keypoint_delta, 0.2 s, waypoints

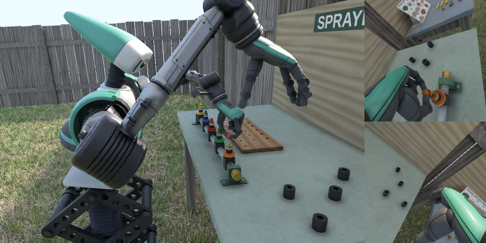R 179 129 516, 1 100 0, 99 -1 11, 96, tips 15 -12 123, 21 106 124, 4 106 125, -13 107 122, -28 104 102. L 155 340 834, -1 100 0, -70 0 71, 2, tips 18 -34 106, 19 -57 108, 7 -45 63, -10 -43 56, -22 -42 51. Base. Camera 485, -1 31 95, 100 5 0

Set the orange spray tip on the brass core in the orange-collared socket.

R500500501t500500500i500500500 L500501499503500496496500502t500494498i501507495m500500500r500501500l500500500 B500500500
